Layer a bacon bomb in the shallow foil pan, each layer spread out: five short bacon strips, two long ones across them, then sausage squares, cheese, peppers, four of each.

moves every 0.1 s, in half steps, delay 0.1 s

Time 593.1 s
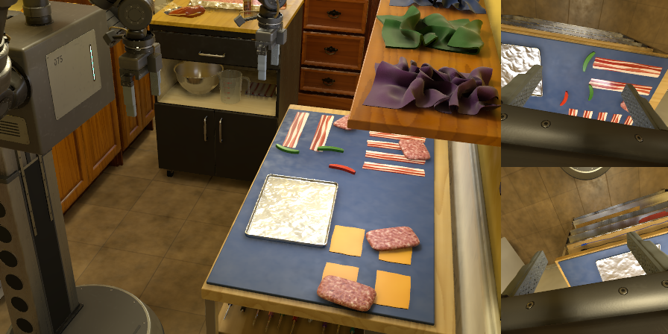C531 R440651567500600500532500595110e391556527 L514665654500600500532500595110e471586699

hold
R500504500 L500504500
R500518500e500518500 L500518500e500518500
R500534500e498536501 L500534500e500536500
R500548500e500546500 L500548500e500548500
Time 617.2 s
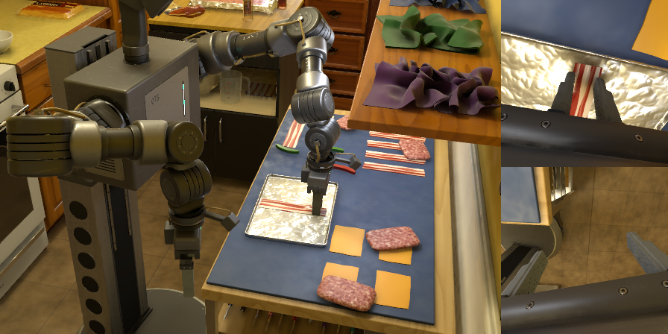C531 R472707484500600500503500400110e417622463 L545728574500600500477500403027e539628628

L506446508500500500503
L523444529
L540462556e508468554
L558484577e516478568
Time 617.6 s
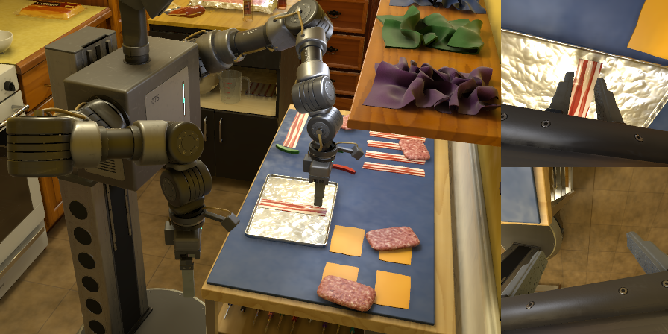C531 R472707484500600500503500400110e417622463 L547720576501600500477501403030e538623632

L568496588e522492576
L569502591500502500500e532514582
L569504591e530520583
L571504590e527524580
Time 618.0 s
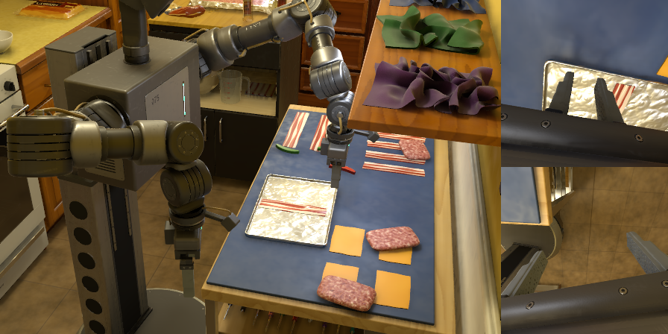C531 R472707484500600500503500400110e416622463 L560718593500600500477500403030e543621648

L571502590e523528578
L569502591500502500500e519528573
L570504593
L568502589
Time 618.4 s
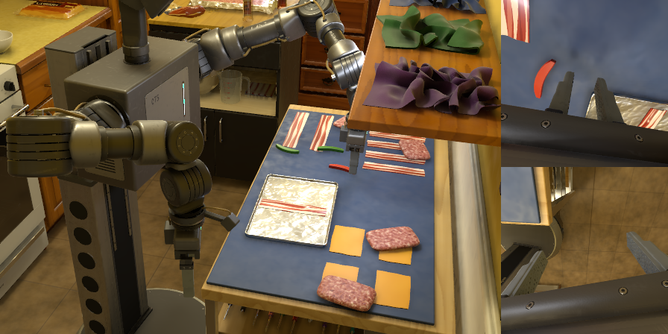C531 R472707484500600500503500400110e416622463 L574719612500600500476500403030e548627664

L567502586e508520549
L555502569e507522539
L541502554
L523500529
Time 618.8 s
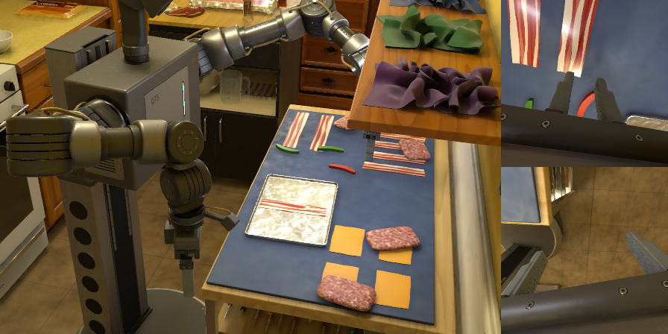C531 R472707484500600500503500400110e417622463 L588719630500600500476500403030e549631675

hold
hold
L499500498
L500504500
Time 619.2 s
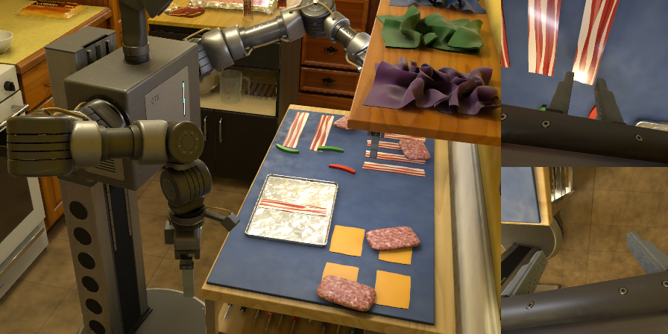C531 R472707484500600500503500400110e417622463 L591720634500600500476500403030e549631676

L500520500
L502538499
L501546497
L502544499
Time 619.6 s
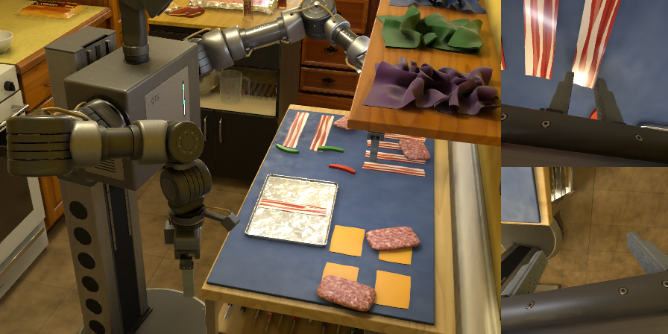C531 R472707484500600500503500400110e417622463 L591723634500600500476500403030e550633676

L500530500e507528506
L500516500e505522506
L498506501500500500497e503514505
L500506500500500500509e501506502
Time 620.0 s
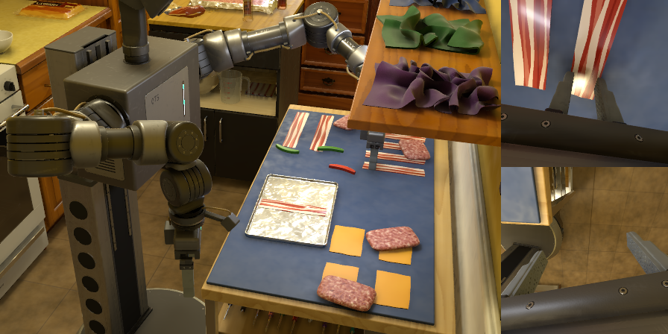C531 R472707484500600500503500400110e417622463 L591729633501600500476500403030e551639676

hold
L500506500500500500490
L500506500500500500490
L500506500500500500490
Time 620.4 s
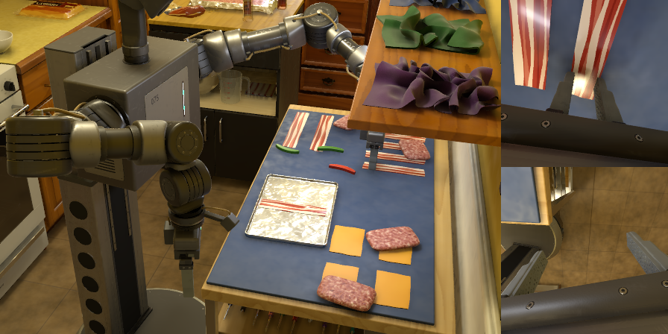C531 R472707484500600500503500400110e417622463 L591729633501600500476500403028e551639676

L500506500500500500491
L500506500500500500491
L501506502501500502497
hold
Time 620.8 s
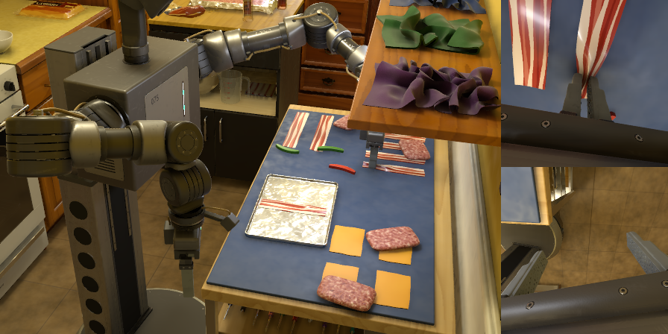C531 R472707484500600500503500400110e416622463 L591729633501600500476500403009e551639677

L501506502500500500500
hold
hold
L500502500
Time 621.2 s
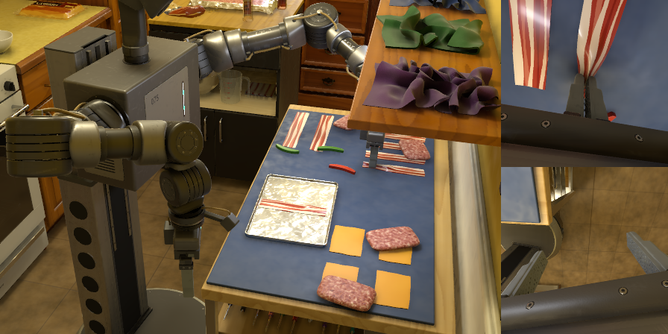C531 R472707484500600500503500400110e416622463 L591729633501600500476500403004e551639677

L502484499499500494500
L504460500497500488500
L504436500494500478500
L498430501493500470500
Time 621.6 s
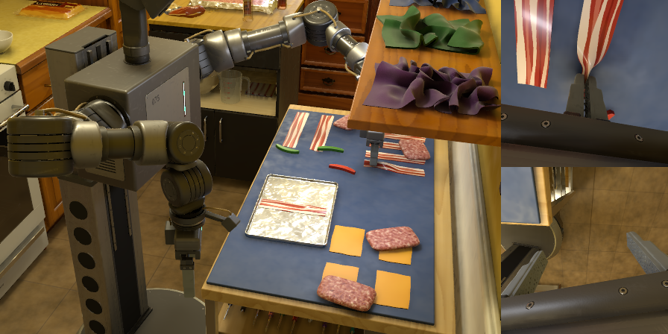C531 R472707484500600500503500400110e417622463 L592726633505600499476500403004e550637679

L491426500491500467500
L484424503492500468500
L477420507493500475500
L471418509494500483500e468452539
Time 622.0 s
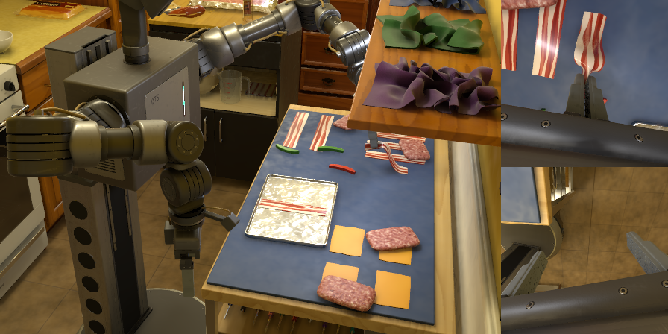C531 R472707484500600500503500400110e417622463 L590711634527596494476500403004e545628691

L475434507499500498500
L482456504502500510500
L493480499502500510500
hold
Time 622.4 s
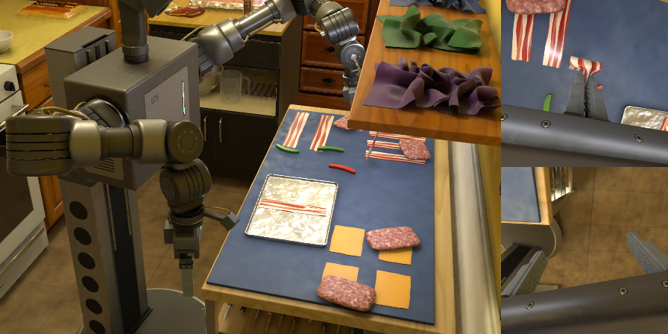C531 R471707485500600500503500400110e417622463 L585697635531595492476500403004e541620696

L501502502501500502500
hold
L498500501
hold
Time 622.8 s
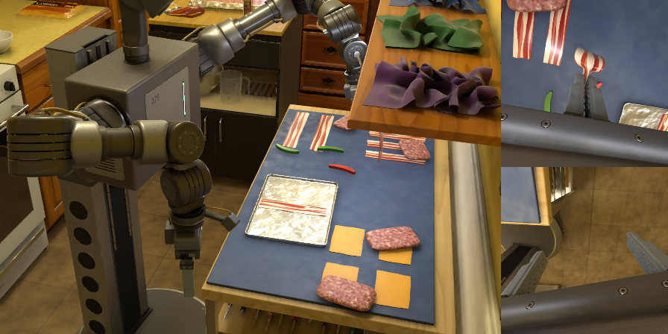C531 R472707485500600500503500400110e417622463 L585696635529595492476500403004e540620695

hold
hold
hold
hold
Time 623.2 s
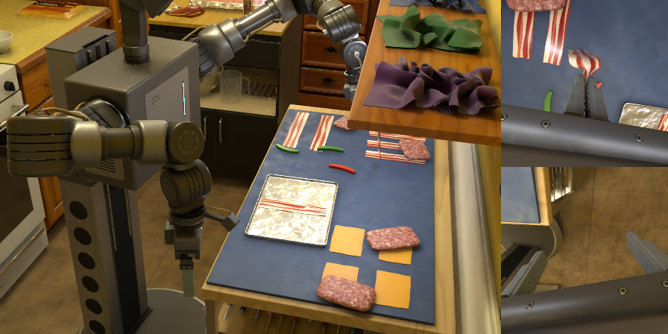C531 R472707484500600500503500400110e417622463 L585696635529595492476500403004e540620695

hold
hold
hold
hold
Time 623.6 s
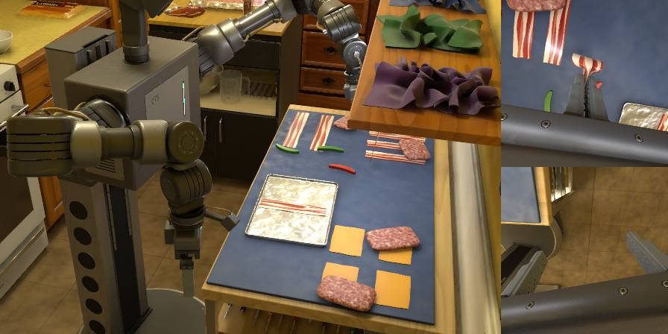C531 R472707484500600500503500400110e417622463 L585696635529595492476500403004e540620695

hold
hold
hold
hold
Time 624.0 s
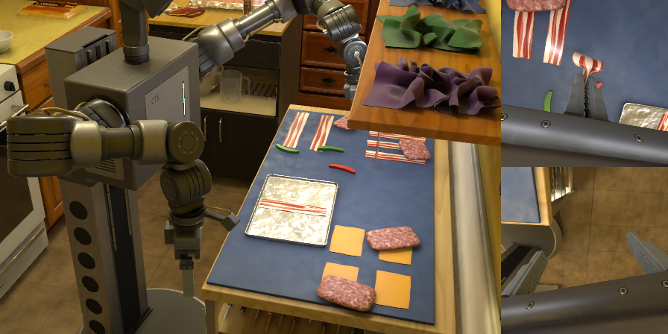C531 R472707484500600500503500400110e417622463 L585696635529595492476500403004e540620695

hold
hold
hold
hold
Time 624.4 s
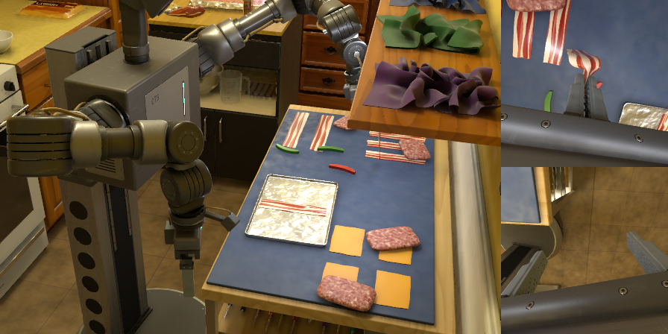C531 R472707484500600500503500400110e417622463 L585696635529595492476500403004e540620695

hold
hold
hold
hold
